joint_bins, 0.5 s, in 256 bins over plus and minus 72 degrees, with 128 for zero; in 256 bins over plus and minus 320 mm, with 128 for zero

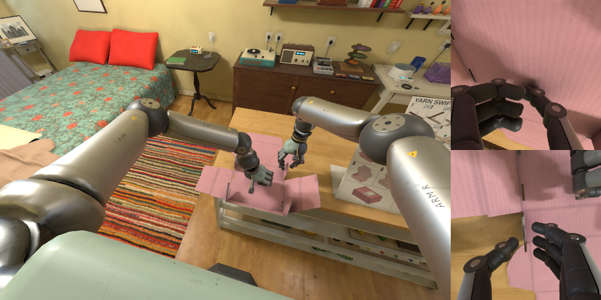R joints 90 2 -131 42 -66 36 44, 641 -141 895, -15 2 -99, 0 100 2, 21, tips 0 -20 144, 23 18 147, 0 18 146, -23 18 146. L joints 81 16 -113 87 -42 -15 63, 560 -28 838, 25 -29 -92, 10 96 -27, 0, tips 0 -1 144, 23 -11 108, 0 -12 108, -23 -11 108. Torso joints 803. Base. Head 15 49. Camera 126 20 1527, 63 17 -76, 26 -97 0

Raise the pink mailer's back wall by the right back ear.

125 127 126 124 129 129 127 46 128 128 128 128 128 128 128 128 128 128 128 128 128 128 128 128 128 128 128 33 128 128 128 128 128 128 128 128 128 128 128 128 128 128 128 128 128 128
